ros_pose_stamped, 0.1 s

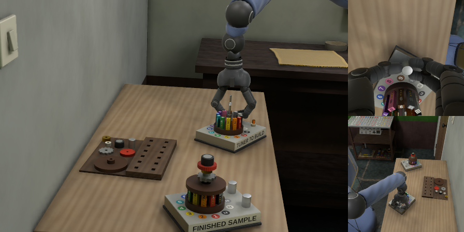R 621 -293 49, -8 3 -100, -98 19 8, 10, tips 0 -18 158, 15 14 158, -15 16 159. Base. Camera 789 1602 718, 2 -94 -33, -100 -3 4
pose: {position: {x: 0.6209, y: -0.2931, z: 0.0494}, orientation: {x: 0.637, y: -0.770, z: -0.036, w: 0.021}}
gripper: {position: 0.0101}
thumb: {thumb_x: 0.0000, thumb_y: -0.0180, thumb_z: 0.1581}
index: {index_x: 0.0152, index_y: 0.0137, index_z: 0.1583}
middle: {middle_x: -0.0152, middle_y: 0.0156, middle_z: 0.1592}
base: {forward: 0.0000, left: 0.0000, turn_left: 0.000}

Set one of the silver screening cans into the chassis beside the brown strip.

pose: {position: {x: 0.6204, y: -0.2931, z: 0.0448}, orientation: {x: 0.637, y: -0.770, z: -0.036, w: 0.021}}
gripper: {position: 0.0000}
thumb: {thumb_x: 0.0000, thumb_y: -0.0119, thumb_z: 0.1556}
index: {index_x: 0.0152, index_y: 0.0097, index_z: 0.1563}
middle: {middle_x: -0.0152, middle_y: 0.0097, middle_z: 0.1562}
base: {forward: -0.0001, left: 0.0000, turn_left: 0.000}
